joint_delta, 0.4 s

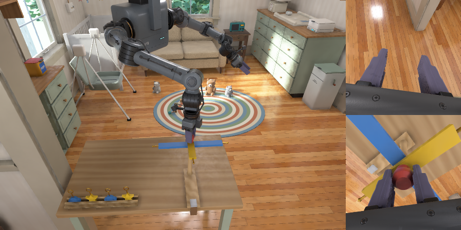R joints 93 30 -113 55 -74 14 101, 620 -333 261, -1 0 -100, -27 96 0, 33. L joints 11 66 -23 119 -38 -62 -70, 529 424 295, 71 32 -63, 41 -91 0, 52. Torso joints 530. Base. Camera 1071 -949 937, -54 60 -58, 76 65 -3

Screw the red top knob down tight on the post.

R500501508500493495975491 L500498508502486499507500 T498 B500500500
